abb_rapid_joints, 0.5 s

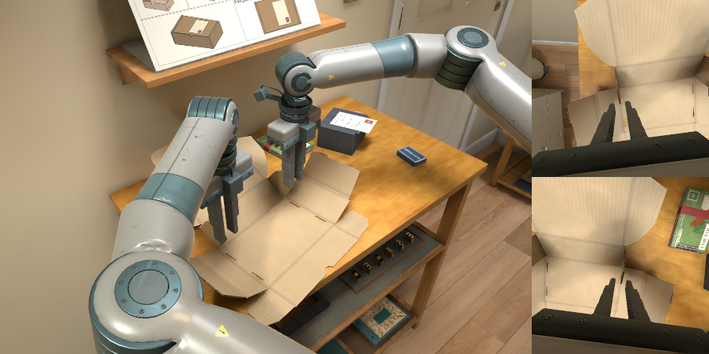R joints 111 23 -104 81 -71 87 -126, 681 -120 83, 1 0 -100, 1 -100 0, 24. L joints 106 23 -96 82 104 -92 59, 673 105 87, 1 0 -100, 1 -100 0, 24. Torso joints 527. Base. Camera 224 455 668, 54 -57 -62, -74 -67 -3
T_ROB_R: MoveAbsJ [110.9,23.0,-104.5,80.6,-70.7,86.9,-125.8], vmax, fine, tool0;
T_ROB_R: g_MoveTo 23.6;
T_ROB_L: MoveAbsJ [106.5,22.6,-96.0,81.6,104.1,-92.3,59.0], vmax, fine, tool0;
T_ROB_L: g_MoveTo 23.6;
Set_torso [527.2];
Set_base [0.0,0.0,0.0];

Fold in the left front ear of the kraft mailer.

T_ROB_R: MoveAbsJ [115.2,29.0,-104.8,104.9,-72.5,82.1,-108.3], vmax, fine, tool0;
T_ROB_L: MoveAbsJ [109.4,33.6,-95.8,110.3,103.8,-88.7,76.2], vmax, fine, tool0;
T_ROB_L: g_MoveTo 0.0;
Set_base [-0.1,0.0,0.0];
